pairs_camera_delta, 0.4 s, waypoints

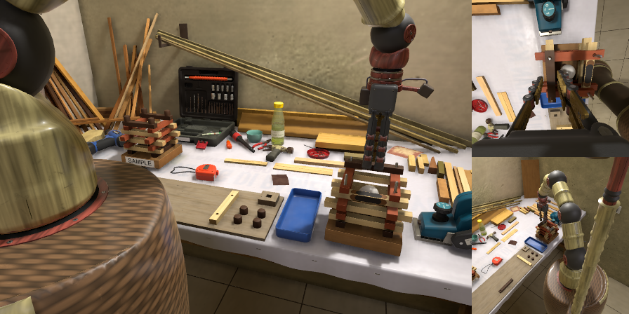R 326 1 795, 3 91 40, -40 38 -83, 33. Base. Camera 503, -3 -92 -40

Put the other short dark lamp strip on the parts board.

position x=+0 y=+7 z=+2 rotation rx=-0.2 ry=+0.2 rz=+0.1 | base forward=+0 left=+0 turn_left=+0.0
